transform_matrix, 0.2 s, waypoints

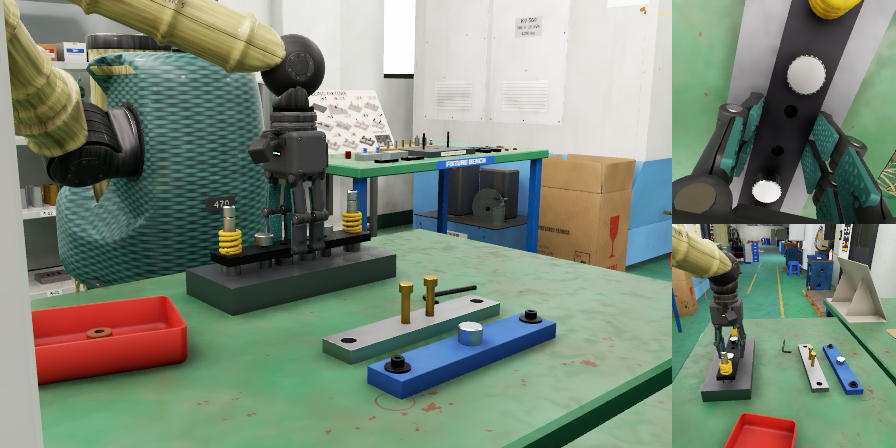R 582 -72 921, 0 0 -100, -100 -7 0, 46. Base. Camera 1378 -571 1125, -80 57 -19, 58 81 0
matrix: 0.067 -0.998 0.004 0.582 -0.998 -0.067 -0.001 -0.072 0.001 -0.004 -1.000 0.921; gripper: 0.046
base: 0.000 0.000 0.000

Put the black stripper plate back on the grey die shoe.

matrix: 0.068 -0.998 0.003 0.582 -0.998 -0.068 -0.001 -0.073 0.001 -0.003 -1.000 0.922; gripper: 0.036
